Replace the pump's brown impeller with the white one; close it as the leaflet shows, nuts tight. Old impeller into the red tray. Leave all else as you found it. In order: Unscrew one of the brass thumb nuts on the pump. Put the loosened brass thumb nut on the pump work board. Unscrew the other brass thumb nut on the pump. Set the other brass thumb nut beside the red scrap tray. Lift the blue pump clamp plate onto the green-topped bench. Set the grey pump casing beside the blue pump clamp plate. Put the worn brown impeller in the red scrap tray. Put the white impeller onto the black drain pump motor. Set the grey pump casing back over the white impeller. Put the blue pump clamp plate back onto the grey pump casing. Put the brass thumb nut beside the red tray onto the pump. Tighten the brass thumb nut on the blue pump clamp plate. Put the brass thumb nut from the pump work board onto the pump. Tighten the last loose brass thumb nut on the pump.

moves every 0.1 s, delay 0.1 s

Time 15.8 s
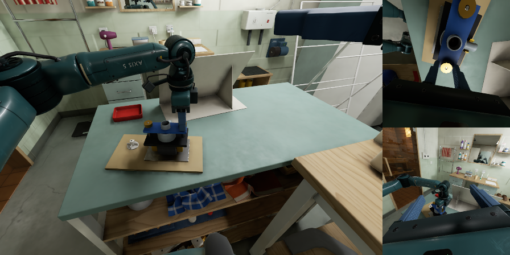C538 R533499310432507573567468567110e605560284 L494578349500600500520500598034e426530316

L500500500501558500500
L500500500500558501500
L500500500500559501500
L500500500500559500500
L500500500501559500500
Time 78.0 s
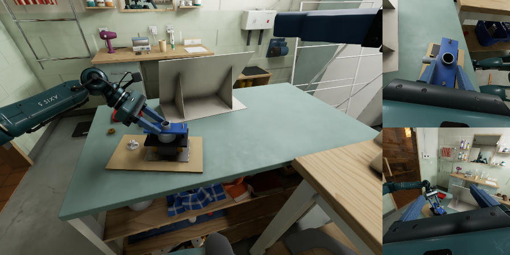C538 R533500310432507573567468567110e605560284 L477580350574567495494500400047e389553294

L500500500500500500490
L500500500500500500490
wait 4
L500490500
L500480500
L501475500
L503476500
L513476502500496499500
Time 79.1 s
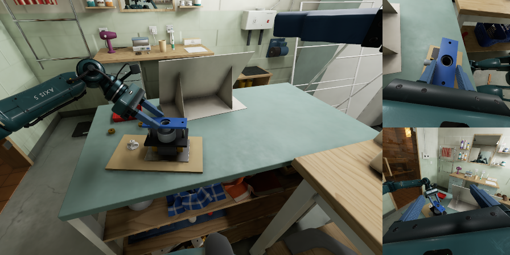C538 R533500310432507573567468567110e605560284 L477572350574567496494500400047e390550296

L525478505500490499500
L540487509500483500500
L551497511499477500500
L552501512499474500500
L547500511500473499500e525485519
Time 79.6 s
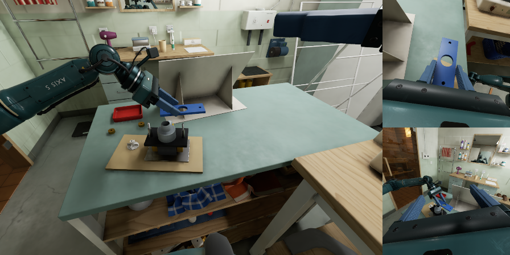C538 R533500310432507573567468567110e605560284 L497565354572568516523499403047e399546304

L544499510501473499500
L542500510501473499500
L540504510500473499500
L538508510500473500500
L535515510500472500500
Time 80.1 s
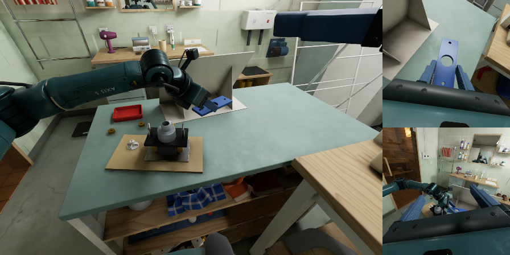C538 R533500310432507573567468567110e605560284 L520566360555567549567500426047e420540315

L532523508500472500500
L524533507500473500500
L516540505500474500500
L506544503500477500500
L500544502500480500500
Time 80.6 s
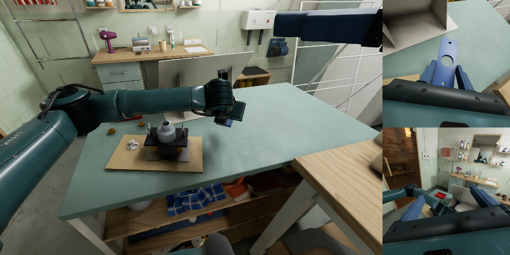C538 R533500310432507573567468567110e605560284 L534582363524567570595499468047e446548318

L498543501500484500500
L498540500500488501500
L498533499500493501500
L499525499e505508498
L499517500e501505499
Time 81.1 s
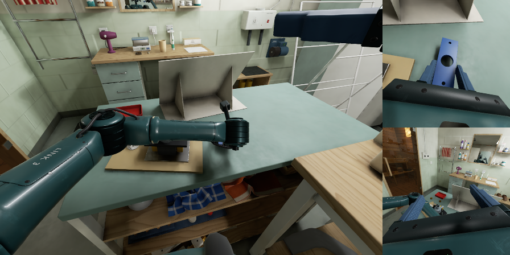C538 R533500310432507573567468567110e605560284 L533603364507567574600500490047e454558316

L500511500
L500506500
hold
hold
L500503500499500500512
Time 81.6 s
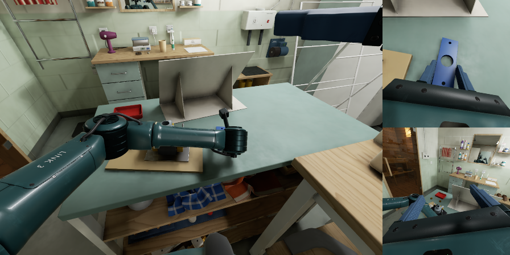C538 R533499310432507573567468567110e605560284 L533606364507567574600500490047e454559316

hold
L500502500
hold
L498500501
L498492501
L499480501
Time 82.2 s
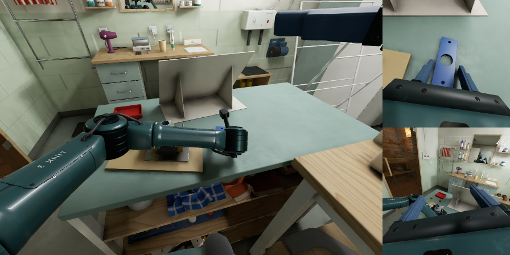C538 R533499310432507573567468567110e605560284 L533606364507567573600500490059e454558316

L500468500
L500462499499501500500
L499456500
L497453499498501500500
L489453497
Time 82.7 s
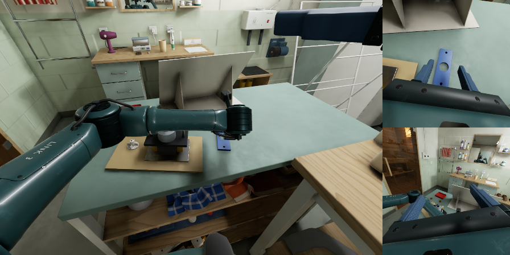C538 R533499310432507573567468567110e605560284 L532586364508568573599500489059e452547318

L480456494497501500500
L466465492497501500500
L455475490497501501500
L447487488497501501500
L444496487497501501500e443496490
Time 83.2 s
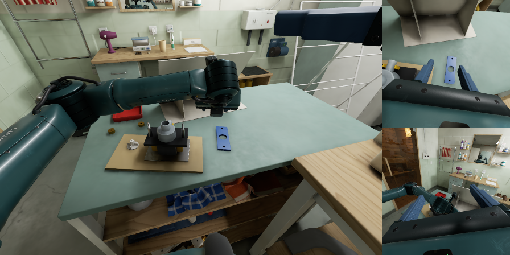C538 R533499310431507572567468567110e605560284 L515567360509572569599500487059e432540318

L441500486497501501500
L443501486497501500500
L451505488497500500500
L459507491498500501500
L475512495
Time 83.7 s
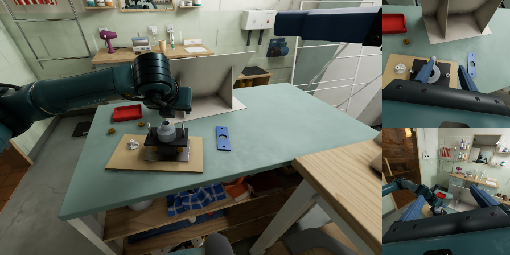C538 R533499310431507572567468567110e605560284 L486567353510575565599499486059e405541308

L489515498
L497511500
hold
L500501500
hold
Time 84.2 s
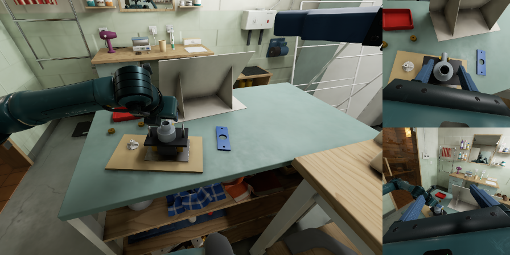C538 R533499310432507573567468567110e605560284 L481572352510576565599500485059e401543306

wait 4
L500507500500500500485
L500514500
L500515500
L500513499
L500508499
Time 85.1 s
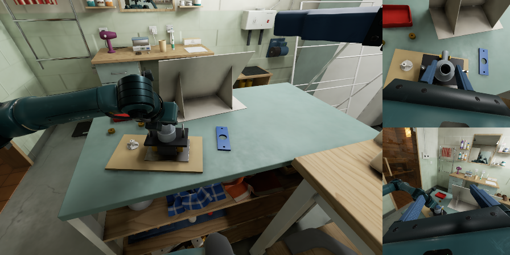C538 R533499310432507573567468567110e605560284 L481577352510576565599500485044e401546305

hold
hold
hold
L500500500500500500460
L500500500500500500460
L500500500500500500460
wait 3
L500500500500500500460
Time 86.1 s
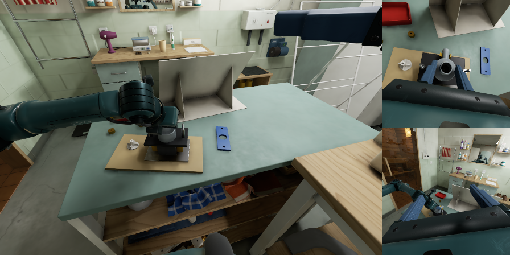C538 R533499310432507573567468567110e605560284 L481579352510576565599500485035e401546305

hold
hold
hold
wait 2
L500490500
L500479500
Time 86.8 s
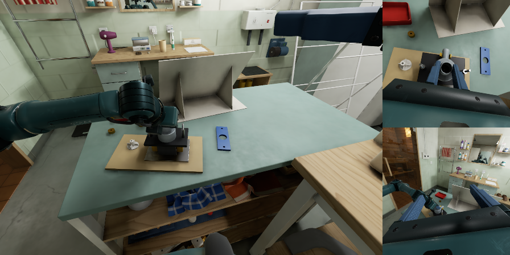C538 R533499310432507573567468567110e605560284 L481577352510576565599500485029e401546305

L500475500
L501473501
Re500500500 L503466504500501500500e506481504
L508461509e510477506
L522470522500502500500
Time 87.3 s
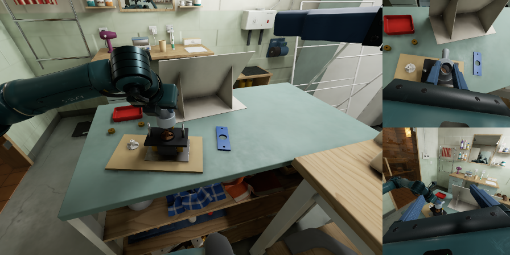C538 R533499310432507573567468567110e605560284 L483560354510576565599500485029e404537308

L536485536500504500500
L542495543500505500500
L543501544501505499500
L541510541502505499500
L538520538501505500500
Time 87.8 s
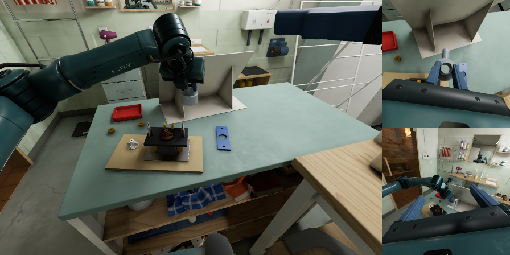C538 R533499310432507573568468567110e605560284 L504557375515576563597500476029e426535317

L529531530501504500500
L520540521501504499500
L511546512501504500500
L505547506501503500500
L502547502500502500500
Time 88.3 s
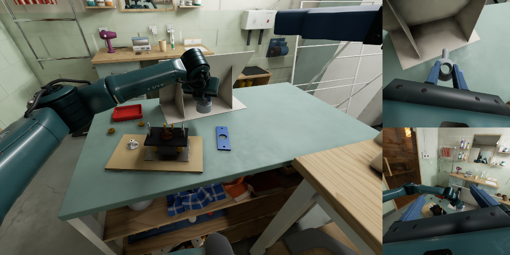C538 R533499310432507573567468567110e605560284 L515578385520576562595500469029e436545318

L500544500500502500500
L500536499
L500529499
L500519500
L500513500
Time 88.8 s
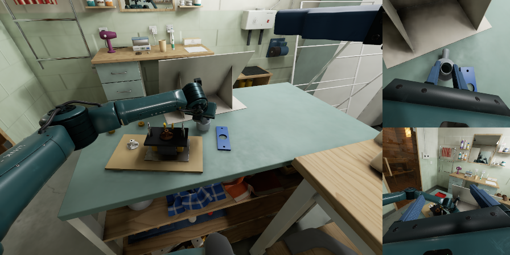C538 R533499310432507573567468567110e605560284 L515597385521576562595500468029e435554317

L500506500
hold
hold
L500502500499500500512
hold
hold
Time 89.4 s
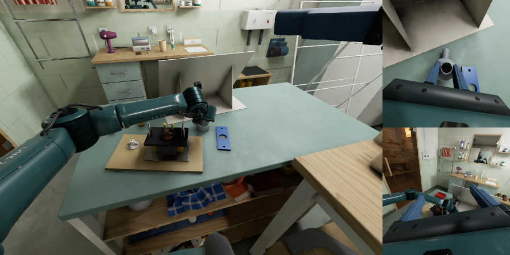C538 R533499310432507573567468567110e605560284 L515598385521576562595500468039e436555317

hold
L500498500
L500490500
L499479500
L499468499e497482502
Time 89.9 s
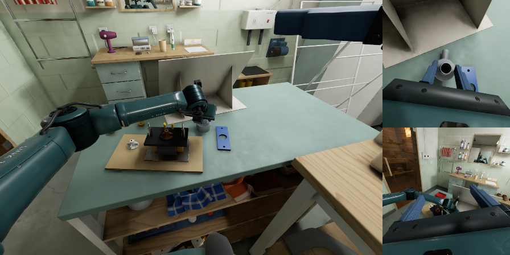C538 R533499310432507573567468567110e605560284 L515593385521576562595500468041e435553317

L498460498501500500500e496479502
L494455493e489478500
L487454487501501499500
L477461477
L469472469501500500500
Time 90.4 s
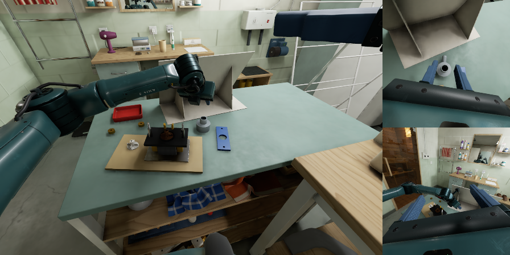C538 R533500310432507573567468567110e605560284 L509571379522575563594500467041e427542317

L463484462502500500500
L459494458
L458501457501500500500
L460504460501501499500
L469515469
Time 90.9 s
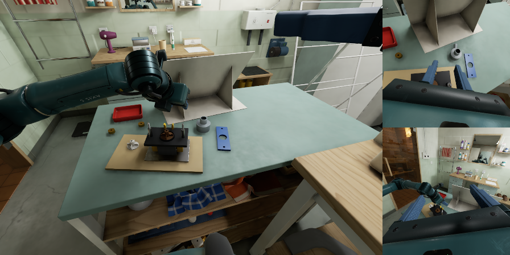C538 R533500310431507572567468567110e605560284 L487567357524572565594500466041e401543306

L480525479500500500500e476507482
L491526490
L497520497
L499511500
L500504500
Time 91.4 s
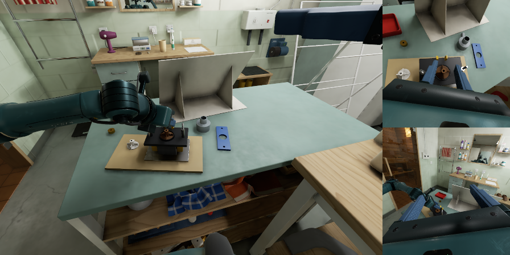C538 R533499310432507573567468567110e605560284 L481577352524572565594500466041e394546300

hold
hold
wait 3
L500507500500500500486
L500514500
L499517500
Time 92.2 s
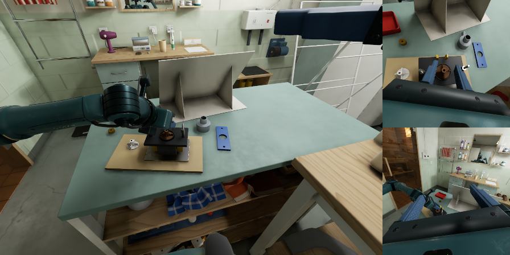C538 R533499310432507573567468567110e605560284 L482580352524572565594500466041e394548300

L499515500
L500509500
hold
hold
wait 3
L500500500500500500473
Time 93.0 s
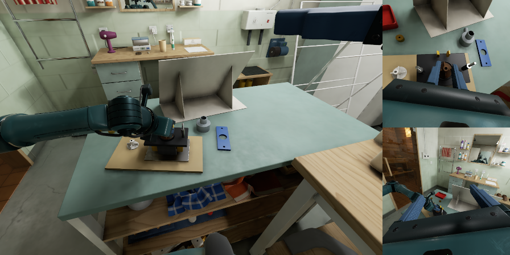C538 R533499310432507573567468567110e605560284 L481584352524572565594500466027e394550300

hold
hold
hold
hold
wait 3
L500490500
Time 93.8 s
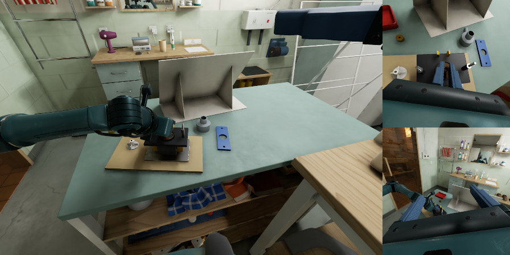C538 R533499310432507573567468567110e605560284 L481584352524572565594500466012e394550300

L500479500
L500472499
L499470501
L495463507500498500500
L487461515500496500500e500480501
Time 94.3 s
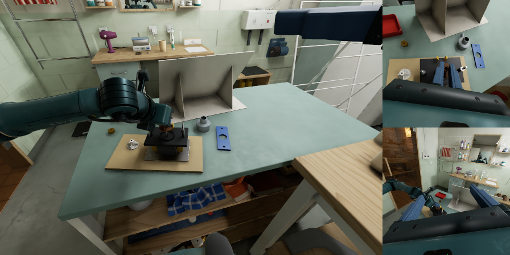C538 R533499310432507573567468567110e605560284 L481571352524572565594500466012e395543301

L475474528500495500500e494487496
L464488541500493500500e491496493
L459498548500492500500e492501494
L458500549501491500500e495501496
L458500548501491500500e498501499
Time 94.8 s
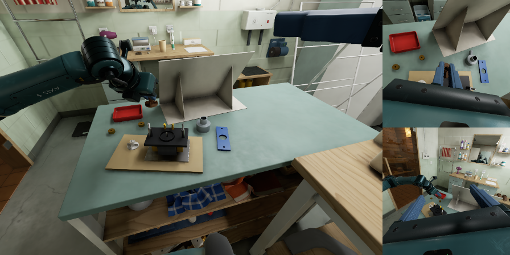C538 R533500310432507573567468567110e605560284 L464562372515572567598500478012e392540298

L457500548501490500500e503500503
L458501548500490500500
L459501548500490500500
L460504546501491501500
L462510543501492501500
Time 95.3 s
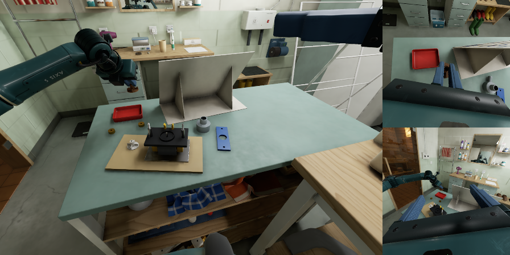C538 R533500310432507573567468567110e605560284 L441562398503573569600499496012e396541302

L468521537501492500500
L475530529501493500500
L483536520501495501500
L490539511501496501500
L496539505500497501500
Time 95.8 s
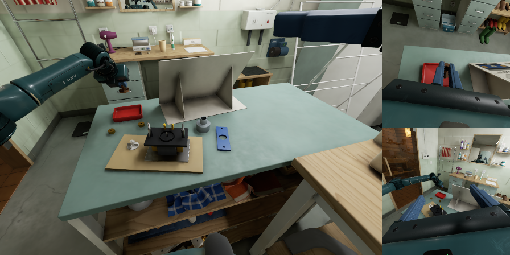C538 R533500310432507573567468567110e605560284 L427576414494572569600500508012e403546306

L499536502500498500500
L500527500
L500520500500499500500
L501510500
L501503500
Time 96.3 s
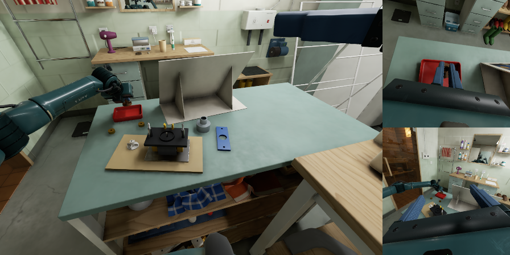C538 R533500310432507573567468567110e605560284 L426592415492572569599500512012e404552307

hold
hold
L497503490
L494506480
L493511480
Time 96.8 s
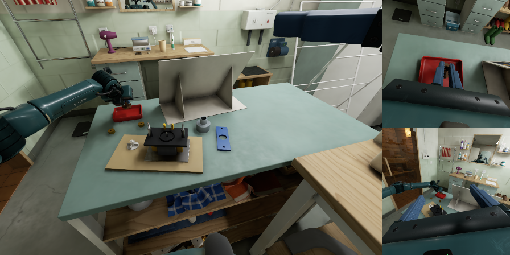C538 R533500310432507573567468567110e605560284 L425593411492572569599500512012e399552303

L495515485
L498517493
L499516498
L500514500e501503500
L500510500
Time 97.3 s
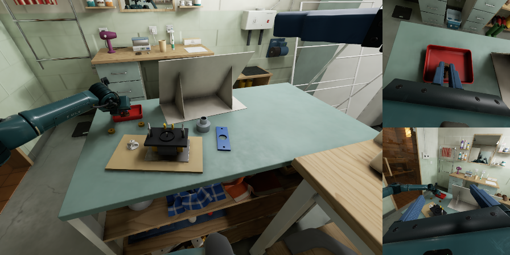C538 R533500310432507573567468567110e605560284 L424602407492572569599500512012e396555300

L500504500
hold
L500501500
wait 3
L500502500
L500503500
L500504500
hold
hold
L500504500500500500515
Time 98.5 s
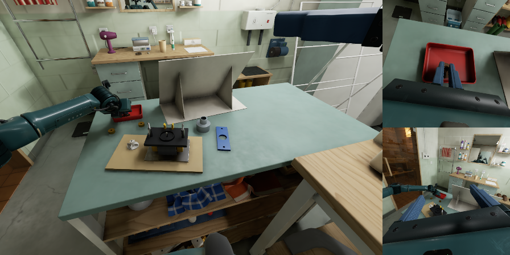C538 R533500310432507573567468567110e605560284 L424603407492572569599500512012e396555301

hold
L500501501
hold
L500494500
L500485500
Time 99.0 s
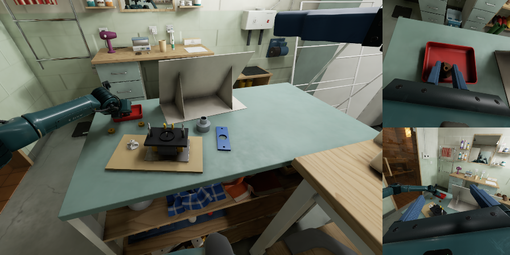C538 R533500310432507573567468567110e605560284 L424603407492572569599500512027e396555300

L501476498500501500500
L502469496500502500500
L507469486499505500500
L516473470499509500500
L522479457498513500500
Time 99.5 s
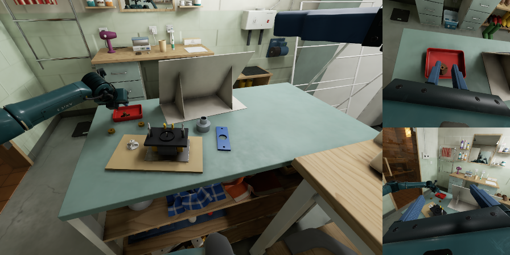C538 R533500310432507573567468567110e605560284 L427588400497572569600500504027e390550296

L525484451498516500500e474489473
L526487449498518500500
L526489448498518500500
L526493449498517500500
L525500451497515501500
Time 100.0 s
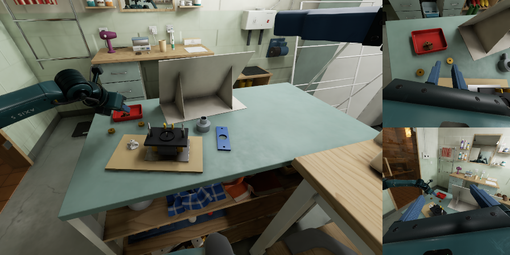C538 R533499310432507573567468567110e605560284 L441580372518574565596500473027e378546282

L521510459498512501500
L514522473499509500500
L508528485
L503524494499502500500
L501515498
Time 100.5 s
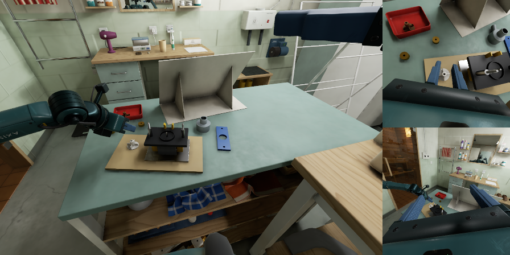C538 R533499310432507573567468567110e605560284 L447591359526576560592500460027e375547276

hold
hold
L500500500
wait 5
L500509497
L501518494
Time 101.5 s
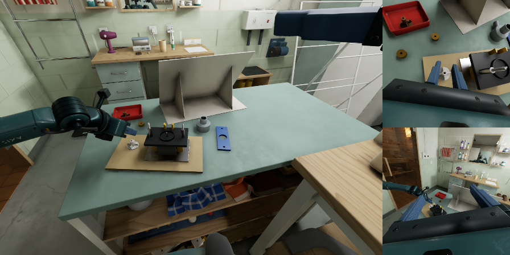C538 R533499310432507573567468567110e605560284 L447593358526576560591500459027e375548276

L501521495
L500519498
L500512500
hold
hold
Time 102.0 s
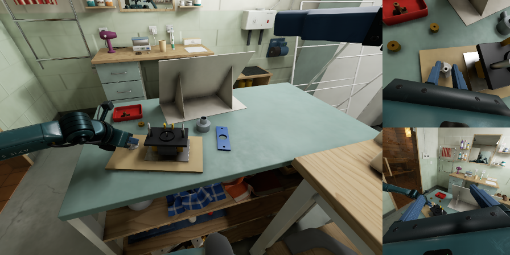C538 R533499310432507573567468567110e605560284 L448601357526576560591500459027e375550276

hold
L500500500500500500473
hold
hold
hold
hold
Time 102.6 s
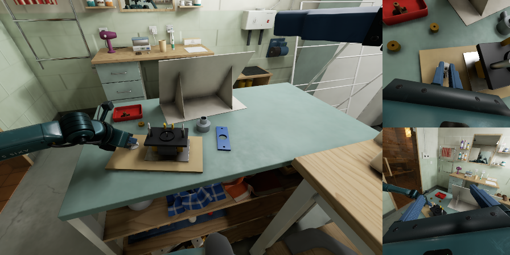C538 R533499310432507573567468567110e605560284 L448601357526576560591500459012e375550276

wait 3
L500484500
L500468500e498488499
L500459499
L500454500500499500500
L504452499
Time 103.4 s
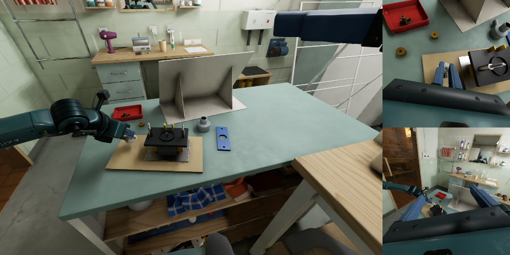C538 R533500310432507573567468567110e605560284 L448587357526576560592500460012e375545275

L511452498500498500500
L523456497
L536464495500498500500
L547475494500498500500e527491539
L554488493500498500500e533492542
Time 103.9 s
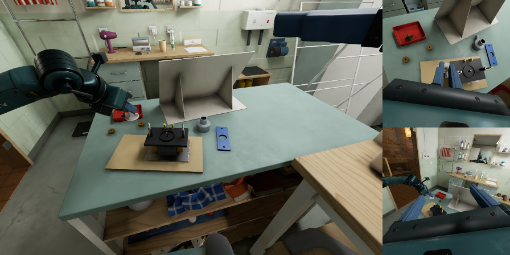C538 R533500310432507573567468567110e605560284 L460564355524576561593500463012e384541289

L551504492500498500500e534498537
L543517493500498499500e530504528
L525526497
L510532499
L502528499500500500500
